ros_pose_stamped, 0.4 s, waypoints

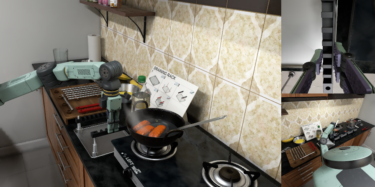R 721 -415 126, 0 0 -100, 5 -100 0, 19. Base. Camera 364 -1334 699, 43 81 -39, 89 -46 4
pose: {position: {x: 0.7209, y: -0.4145, z: 0.1261}, orientation: {x: 1.000, y: 0.026, z: 0.001, w: 0.002}}
gripper: {position: 0.0193}
base: {forward: 0.0000, left: 0.0000, turn_left: 0.000}

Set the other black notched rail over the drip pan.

pose: {position: {x: 0.7209, y: -0.4144, z: 0.1231}, orientation: {x: 1.000, y: 0.022, z: -0.002, w: -0.002}}
gripper: {position: 0.0106}
